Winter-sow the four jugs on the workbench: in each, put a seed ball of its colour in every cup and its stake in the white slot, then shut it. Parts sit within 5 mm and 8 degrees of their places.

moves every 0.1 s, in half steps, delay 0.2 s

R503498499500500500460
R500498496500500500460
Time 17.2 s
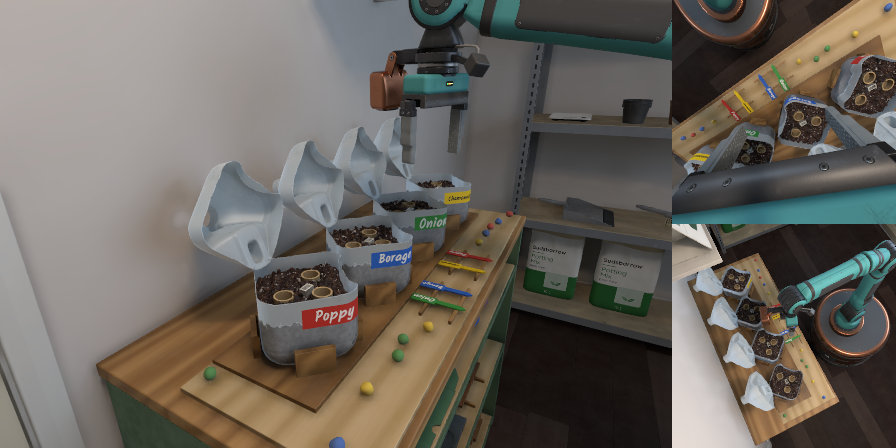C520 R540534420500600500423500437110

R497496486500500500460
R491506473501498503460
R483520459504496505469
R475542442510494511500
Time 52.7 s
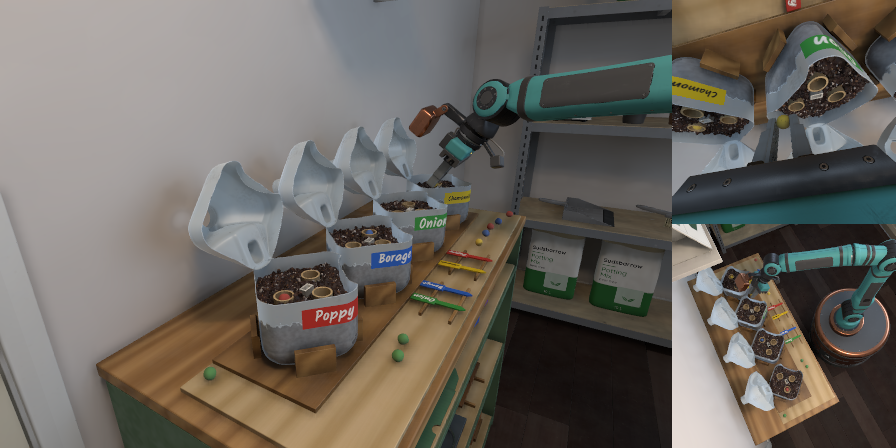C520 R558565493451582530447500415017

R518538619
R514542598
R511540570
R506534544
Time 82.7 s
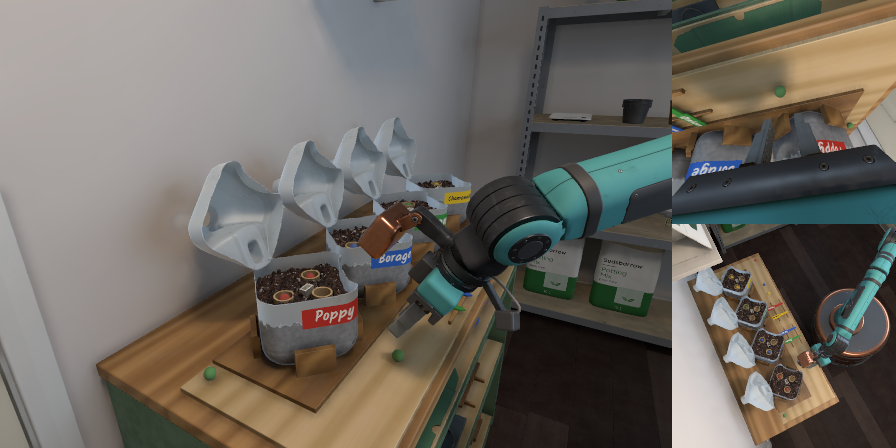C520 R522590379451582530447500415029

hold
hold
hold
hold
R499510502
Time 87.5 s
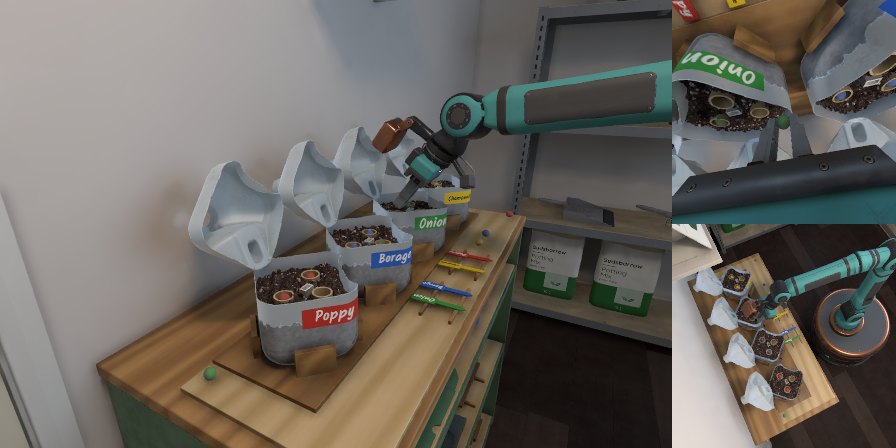C520 R534569467451582529448500415017

R502522523
hold
hold
hold
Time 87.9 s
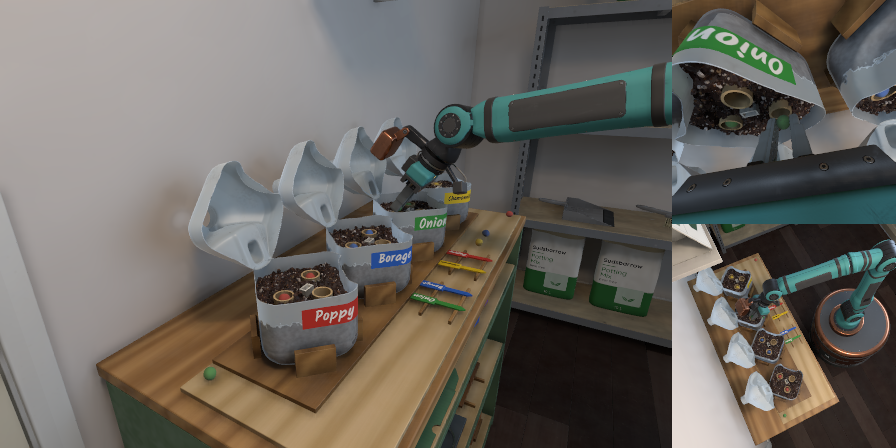C520 R534575476451582530448500415017

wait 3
R502498497
hold
hold
R501498498500500500512
hold
hold
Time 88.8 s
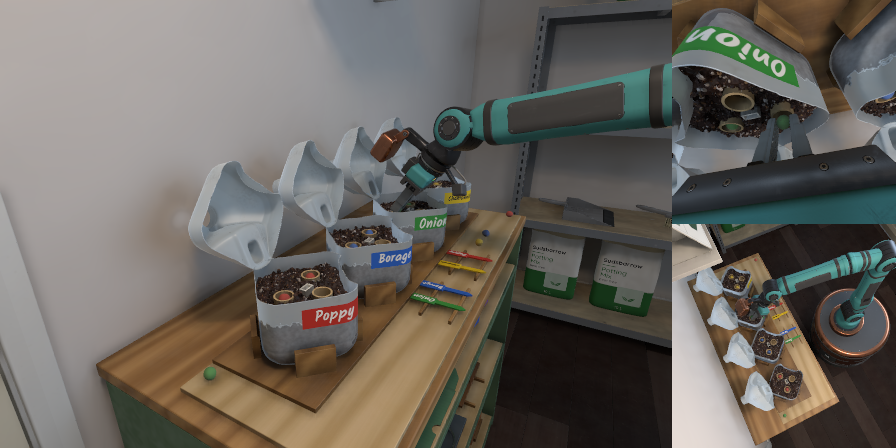C520 R534576476451582530447500415017

hold
R507490500
R516478501
R537466502
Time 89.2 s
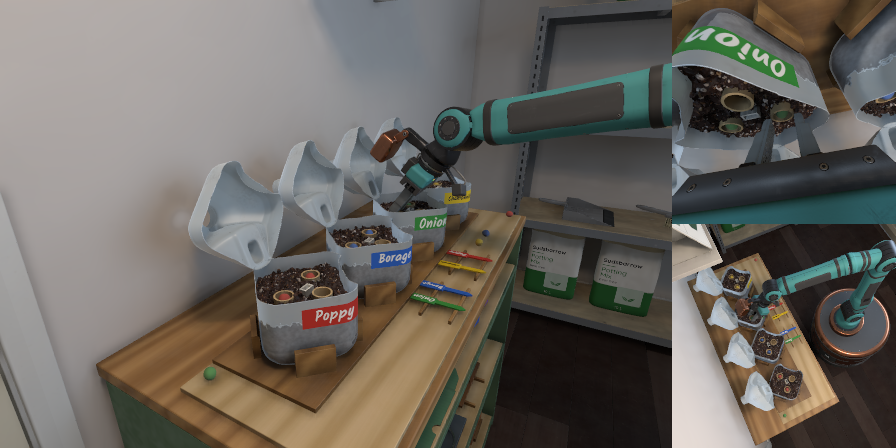C520 R534576476451582530447500415029

R563460504
R592460508
R616462511
R631470513
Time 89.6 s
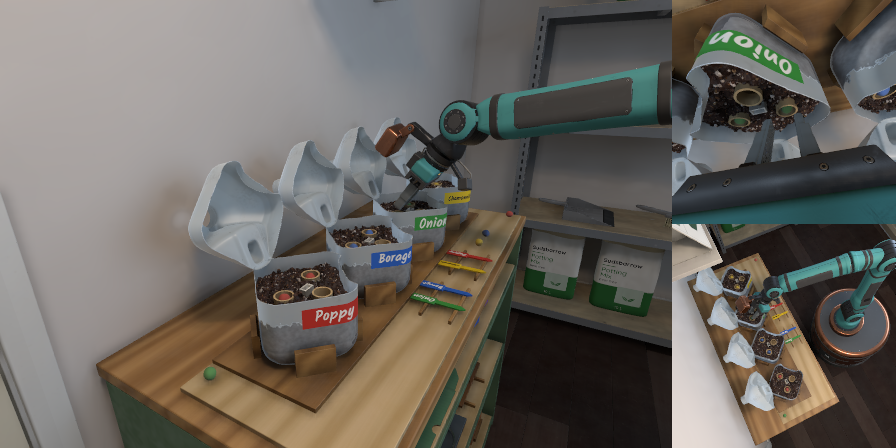C520 R540572477451582530447500415029

R637484515
R636506516
R629534516
R620558518
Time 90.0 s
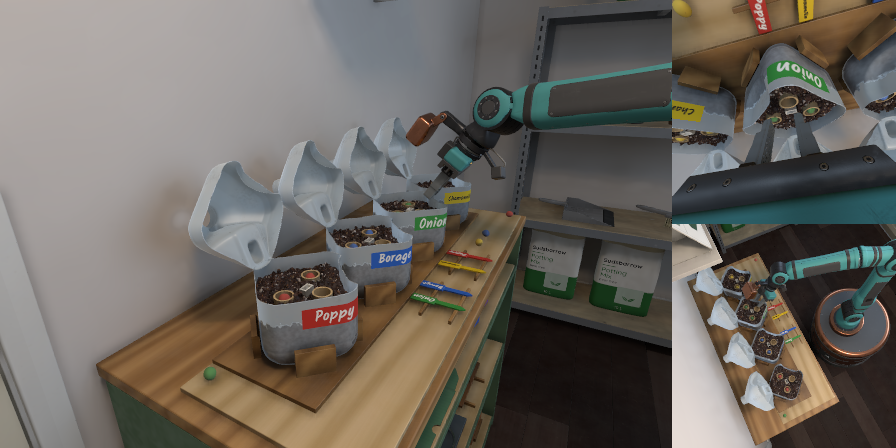C520 R556568478451582530448500415029

R612582518
R600594517
R587598516
R567590513
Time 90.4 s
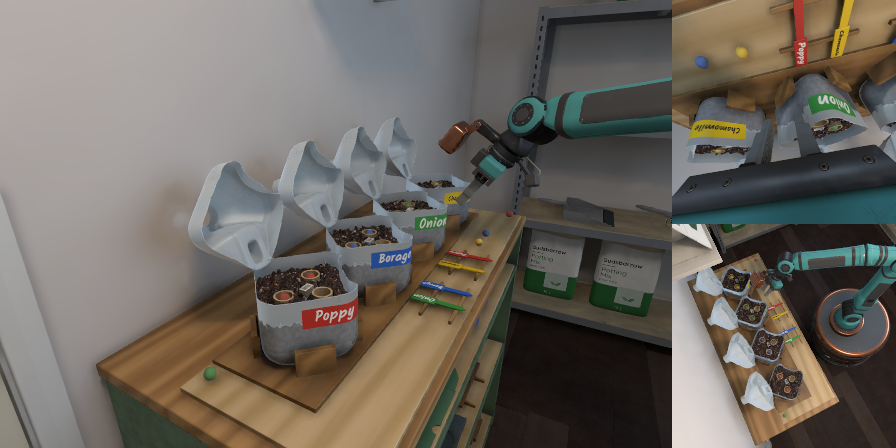C520 R576575481451582530448500415029

R548578511
R529558506
R515534502
hold
